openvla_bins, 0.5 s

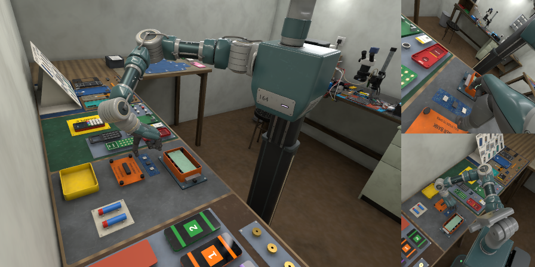R -194 64 872, -8 85 53, 84 -23 50, 47, tips 17 6 124, 14 93 125, 6 43 74, -10 40 66, -21 39 59. Base. Camera 591, 8 -85 -52

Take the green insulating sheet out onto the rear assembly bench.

128 128 128 128 128 128 190 127 123 127 128 132 127 128 128 128 128 128 128 128 128 128 128 128 128
